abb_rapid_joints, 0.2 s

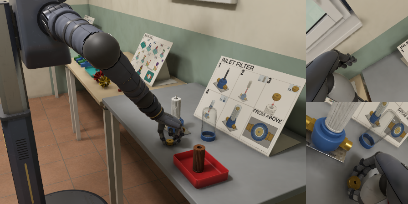R joints 20 86 -70 115 6 -38 95, 381 -432 16, 1 0 -100, 97 -24 1, 22, tips 15 27 124, 24 64 125, 6 63 125, -10 41 58, -21 40 52. L joints 126 -5 -81 54 -96 97 -121, 554 -93 595, 0 0 -100, -100 0 0, 96, tips 15 12 123, 21 -106 124, 4 -106 125, -13 -107 122, -28 -104 102. Torso joints 779. Camera -172 -1296 595, 45 81 -38, 87 -49 -1
T_ROB_R: MoveAbsJ [20.3,86.0,-69.9,115.2,6.0,-37.8,94.5], vmax, fine, tool0;
T_ROB_R: g_MoveTo 21.5;
T_ROB_R: Set_thumb [15.1,27.2,124.0];
T_ROB_R: Set_index [23.9,64.3,125.1];
T_ROB_R: Set_middle [5.8,63.1,124.8];
T_ROB_R: Set_ring [-9.7,40.8,57.6];
T_ROB_R: Set_little [-21.5,40.4,52.3];
T_ROB_L: MoveAbsJ [126.4,-5.2,-80.7,54.3,-96.0,97.2,-120.9], vmax, fine, tool0;
T_ROB_L: g_MoveTo 96.0;
T_ROB_L: Set_thumb [15.0,12.0,123.1];
T_ROB_L: Set_index [21.1,-105.7,124.2];
T_ROB_L: Set_middle [4.0,-106.2,125.3];
T_ROB_L: Set_ring [-12.6,-106.9,121.5];
T_ROB_L: Set_little [-28.2,-104.4,102.2];
Set_torso [778.7];

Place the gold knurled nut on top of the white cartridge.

T_ROB_R: MoveAbsJ [20.5,86.9,-69.8,115.7,6.6,-36.5,93.1], vmax, fine, tool0;
T_ROB_R: g_MoveTo 6.3;
T_ROB_R: Set_thumb [16.1,47.2,118.0];
T_ROB_R: Set_index [21.9,54.3,122.1];
T_ROB_R: Set_middle [5.8,55.1,121.8];
T_ROB_R: Set_ring [-9.8,41.1,56.9];
T_ROB_R: Set_little [-21.2,40.6,52.0];
T_ROB_L: MoveAbsJ [126.4,-5.2,-80.7,54.3,-96.0,97.2,-121.0], vmax, fine, tool0;
